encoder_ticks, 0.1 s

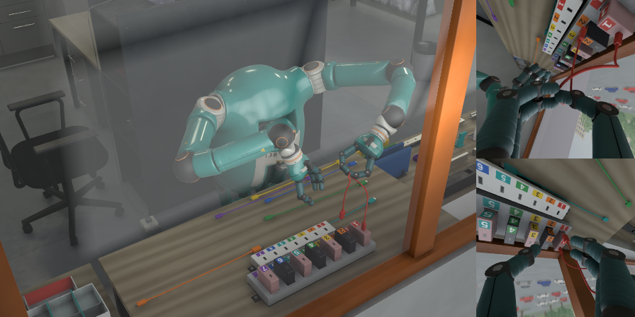R joints 83 62 -42 103 94 -87 -60, 511 -138 204, 22 37 -90, -50 83 22, 45, tips 0 -32 146, 12 31 147, -12 31 147. L joints 108 58 -85 90 -34 40 59, 532 -32 246, 8 -84 -54, 92 28 -29, 0, tips 0 7 130, 12 -3 131, -12 -3 130. Torso joints 467. Base. Camera 1543 -1010 1233, -72 42 -55, 53 85 -4
2991,2754,1575,3217,3117,1060,1367,45,0,-32,146,12,31,147,-12,31,147,3280,2706,1085,3076,1656,2505,2724,0,0,7,130,12,-3,131,-12,-3,130,467,0,0,2048

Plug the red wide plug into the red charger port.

2991,2754,1575,3216,3117,1060,1367,46,0,-32,146,12,31,147,-12,31,147,3279,2705,1085,3075,1656,2505,2724,1,0,-5,121,12,7,124,-12,5,125,467,0,0,2048
